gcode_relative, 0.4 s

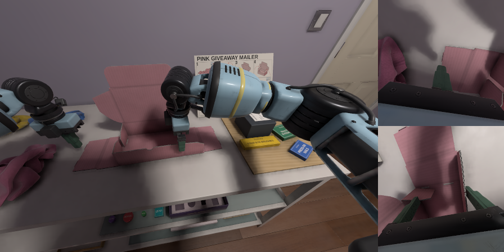R 574 -34 68, 19 1 -98, -98 -1 -19, 110. L 612 347 42, 0 -4 -100, -4 -100 4, 0. Base. Head -9 40. Camera 232 -14 396, 76 -12 -64, -16 -99 0

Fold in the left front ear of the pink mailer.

T2 G91 G1 X7.4 Y17.6 Z-26.5 A1.1 B-0.2 C-0.6 S0.0
